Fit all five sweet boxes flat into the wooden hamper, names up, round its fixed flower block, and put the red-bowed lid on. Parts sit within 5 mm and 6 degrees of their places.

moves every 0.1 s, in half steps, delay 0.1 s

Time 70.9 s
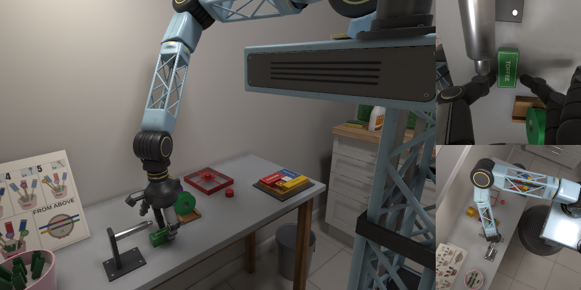C520 R457626419500600500441500581040t500467676i530619662m500530678r470623658e489464479

Rm500499500
Rt500503499i500505496m500496499r500500499
Rt500504498i500502499m500492497r500497502
Rt500505498i500497503m500487496r500493506
Ri500492506m500489497r500493505
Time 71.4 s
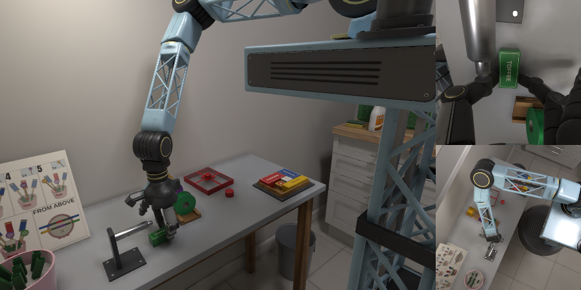C520 R456627419500600500441500581030t500472675i530620661m500525677r470616664e489464478

Rt500506498i500492506r500494504
Ri500493505r500495503
Rr500492505
R500496500i500499500r500492505e507500508
R500478500t500506499i500501499r500492505
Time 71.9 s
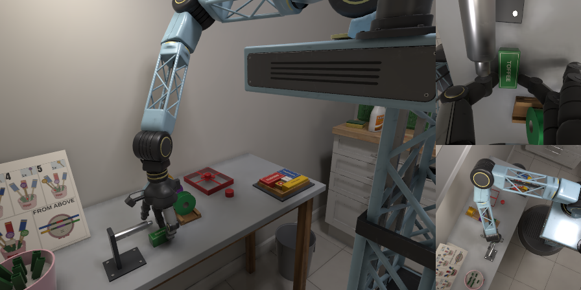C520 R456627419500600500441500581030t500472675i530606671m500525677r470607670e489464478

R500456500
R498428501r500496502
R502410499498498501500
R507400505498492501500
R515404510497486502500r500498501e539410512
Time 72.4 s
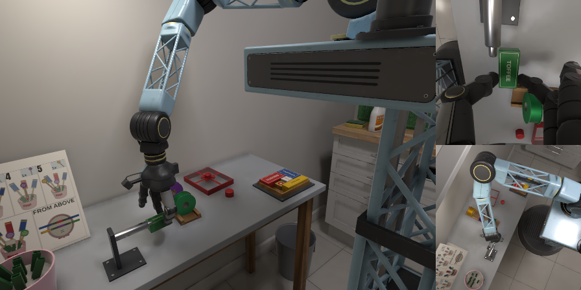C520 R457608419499600500439500579030t500472675i530603673m500525677r470600675e493447480

R525426515496476505500
R534452522492468507500
R537472524491462505500
R538482526491462505500
R540488525491462505500
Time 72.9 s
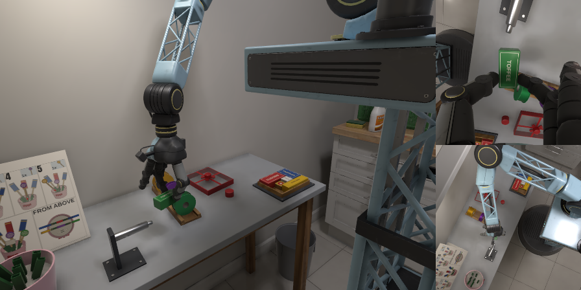C520 R465595424495600493419500559030t500472675i530603673m500525677r470598675e505432485

R540492530491464505500
R543494530493464504500
R543496530492462502500
R544498528492462502500
R545500529492462502500
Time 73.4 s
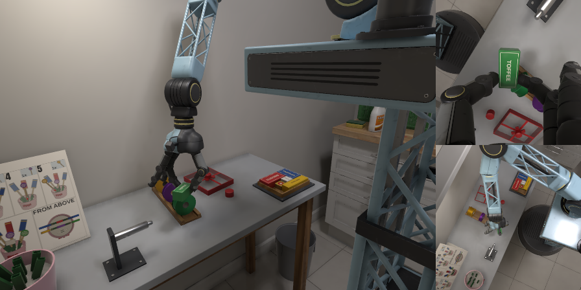C520 R476594431495599484404500529030t500472675i530603673m500525677r470598675e514425488

R548502530491464501500e522484506
R546504531493466500500
R547506533495466499500
R550506534495464499500
R555508535495464499500
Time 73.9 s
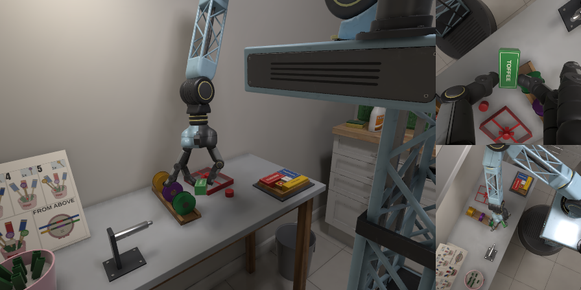C520 R487595439500598478400500501030t500472675i530603674m500525677r470598675e519423491

R560512539496462500500
R566514542496462500500e576530546
R570516545497462499500e575528542
R579518549499462498500
R584522553502462499500
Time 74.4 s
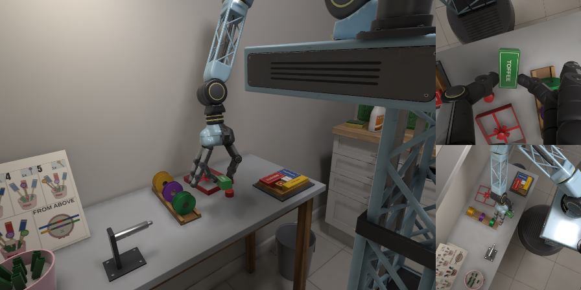C520 R506599450509597476407499464030t500472675i530603674m500525677r470598675e541430504

R588524555503466501500e546504515
R591528556506470503500e542502513
R594530558509476504500e539502512
R592530558510480506500e548502514
R588530555513488506500e572512520
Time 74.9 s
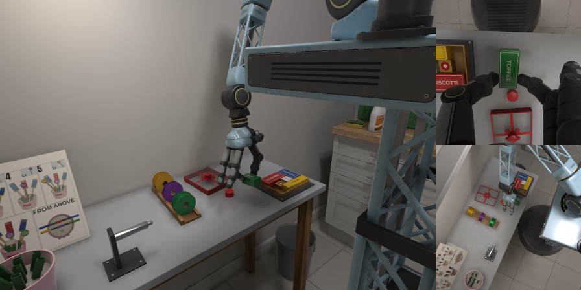C520 R530606465511598483419499442030t500472675i530603674m500525677r470598675e554431508

R586530552514494508500e602528524
R580528546514498508500e615532523
R573528541515500510500e622536519
R564528539515502510500e628540513
R553526532512504509500
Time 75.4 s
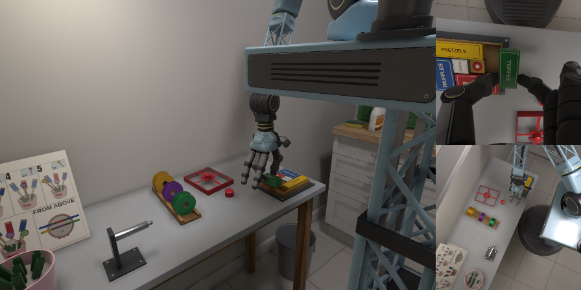C520 R550614477503600495420500440030t500472675i530603674m500525677r470598675e582439513

R540522525508504507500
R521514513506502503500
hold
hold
hold
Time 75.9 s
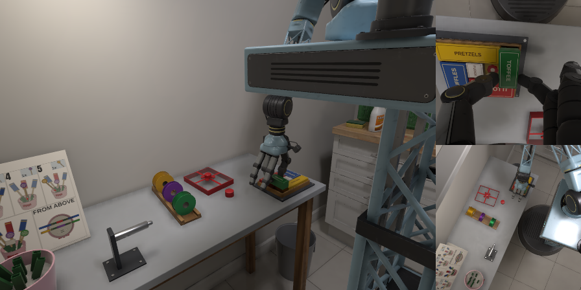C520 R555617481500600500419500441030t500472675i530603674m500525677r470598675e595444513

R499502498496502498500
R497504499493504495500
R496502500
R496500500
R500500500499500498500
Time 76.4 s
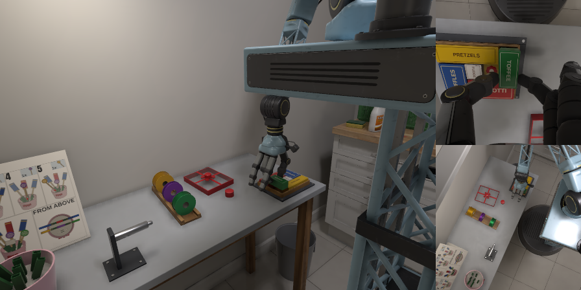C520 R554617480502600497418500443030t500472675i530603674m500525677r470598675e589443513

R500500500
hold
hold
hold
R502504499
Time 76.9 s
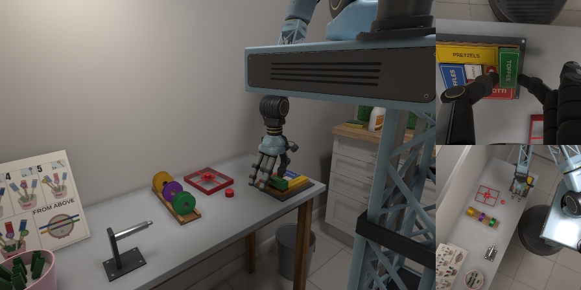C520 R554617480503600496418500442030t500472675i530603674m500525677r470598675e588443513

R500508500
R501510502
R500510504
R499510503
R501510502
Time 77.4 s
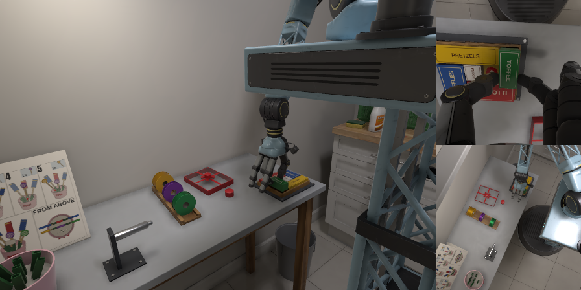C520 R554620481503600496418500442030t500472675i530603674m500525677r470598675e588445514

R502512499
R502512499
R499512498
R499510498
hold
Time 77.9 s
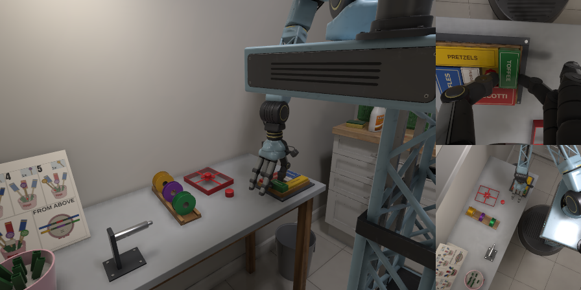C520 R555623481503600496418500442030t500472675i530603674m500525677r470598675e589449514

hold
hold
Rt500504499i500503498m500494499r500499500
Rt500501500i500501499m500498500r500499500
Rt500499500i500501500m500501500r500501500
Rr500501500
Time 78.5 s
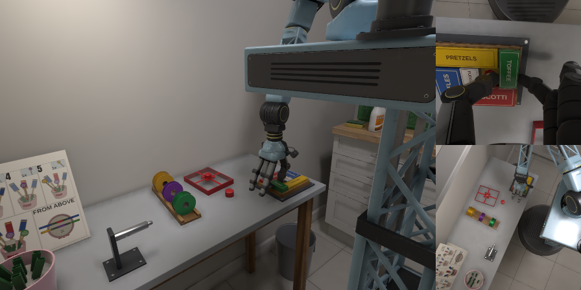C520 R555623481503600496418500442031t500472676i530600675m500526678r470597675e589449514

Rt500499500
Rt500499500m500501500
Rt500496500i500502499m500504500r500503498
Rt500494500i500511493m500506500r500513492
Ri500515489r500516490
